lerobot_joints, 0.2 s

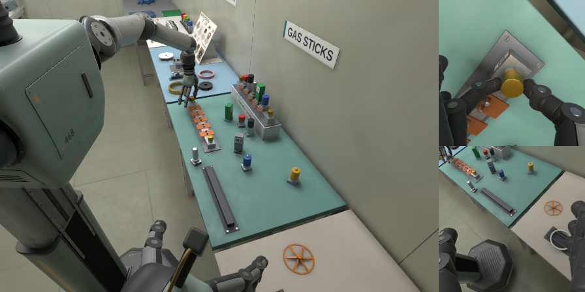R joints -15 79 43 125 -69 39 166, 422 -272 462, 25 77 -58, 91 -39 -13, 126, tips 0 -75 145, 23 74 147, 0 74 147, -23 74 147. L joints 29 84 -70 46 -54 24 -66, 249 804 65, 2 0 -100, 56 83 1, 20, tips 0 20 144, 23 -78 145, 0 -18 146, -23 -82 144. Torso joints 896. Base. Camera 450 -425 798, -3 75 -67, 100 4 0
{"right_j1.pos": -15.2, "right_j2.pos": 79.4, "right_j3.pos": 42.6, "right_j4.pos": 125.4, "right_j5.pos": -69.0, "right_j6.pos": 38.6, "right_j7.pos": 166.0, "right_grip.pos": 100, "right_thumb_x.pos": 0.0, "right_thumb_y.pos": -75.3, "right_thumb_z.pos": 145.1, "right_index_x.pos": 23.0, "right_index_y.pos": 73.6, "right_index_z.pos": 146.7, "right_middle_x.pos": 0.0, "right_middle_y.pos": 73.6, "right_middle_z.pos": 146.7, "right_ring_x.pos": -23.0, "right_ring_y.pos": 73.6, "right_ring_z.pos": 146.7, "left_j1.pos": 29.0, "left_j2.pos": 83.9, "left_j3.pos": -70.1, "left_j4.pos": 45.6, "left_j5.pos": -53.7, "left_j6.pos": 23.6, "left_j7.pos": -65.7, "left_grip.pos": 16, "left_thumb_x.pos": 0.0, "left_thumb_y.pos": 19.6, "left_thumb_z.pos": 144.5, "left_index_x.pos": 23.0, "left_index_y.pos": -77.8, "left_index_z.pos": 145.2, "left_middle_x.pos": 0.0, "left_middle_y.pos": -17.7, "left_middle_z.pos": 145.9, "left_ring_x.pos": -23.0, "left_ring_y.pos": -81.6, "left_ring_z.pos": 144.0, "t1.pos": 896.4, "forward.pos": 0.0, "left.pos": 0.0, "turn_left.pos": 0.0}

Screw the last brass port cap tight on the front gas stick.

{"right_j1.pos": -15.2, "right_j2.pos": 79.3, "right_j3.pos": 42.6, "right_j4.pos": 125.5, "right_j5.pos": -69.1, "right_j6.pos": 38.6, "right_j7.pos": 166.0, "right_grip.pos": 100, "right_thumb_x.pos": 0.0, "right_thumb_y.pos": -75.3, "right_thumb_z.pos": 145.1, "right_index_x.pos": 23.0, "right_index_y.pos": 73.6, "right_index_z.pos": 146.8, "right_middle_x.pos": 0.0, "right_middle_y.pos": 73.6, "right_middle_z.pos": 146.8, "right_ring_x.pos": -23.0, "right_ring_y.pos": 73.6, "right_ring_z.pos": 146.8, "left_j1.pos": 31.3, "left_j2.pos": 84.4, "left_j3.pos": -73.8, "left_j4.pos": 46.2, "left_j5.pos": -52.5, "left_j6.pos": 24.4, "left_j7.pos": -92.4, "left_grip.pos": 4, "left_thumb_x.pos": 0.0, "left_thumb_y.pos": -2.8, "left_thumb_z.pos": 134.6, "left_index_x.pos": 23.0, "left_index_y.pos": -78.3, "left_index_z.pos": 145.0, "left_middle_x.pos": 0.0, "left_middle_y.pos": 14.5, "left_middle_z.pos": 129.7, "left_ring_x.pos": -23.0, "left_ring_y.pos": -81.2, "left_ring_z.pos": 144.2, "t1.pos": 896.4, "forward.pos": -0.1, "left.pos": 0.1, "turn_left.pos": 0.0}
